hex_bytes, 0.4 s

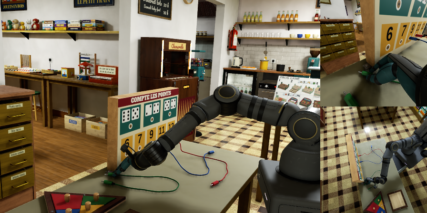R -140 446 980, -71 71 2, 4 1 100, 1, tips 14 30 105, 14 49 105, 5 38 53. Base. Camera 457, 1 19 98, 100 -4 0

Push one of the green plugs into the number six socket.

7AD7686276F87F4909FFF800800800800800800800800800800800800
